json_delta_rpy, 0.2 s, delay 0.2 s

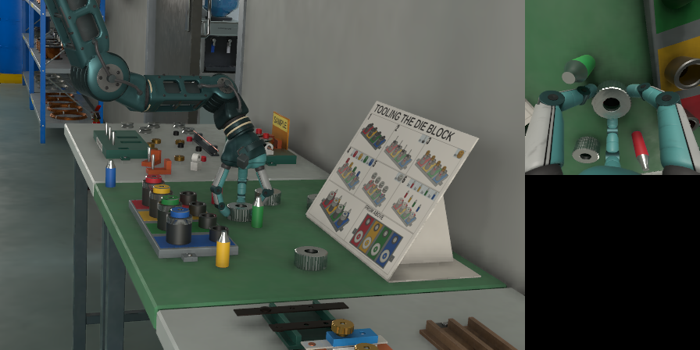R 498 56 822, -1 0 -100, -67 75 0, 52, tips 0 -35 152, 28 16 152, -30 18 152. Base. Camera -14 -1561 1296, 32 92 -23, 95 -31 6

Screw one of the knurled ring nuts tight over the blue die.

{"arm": {"position": {"x": -3.0, "y": 1.0, "z": 23.3}, "rotation": {"roll": 0.0, "pitch": -0.5, "yaw": -0.5}, "grip": 0.25}}
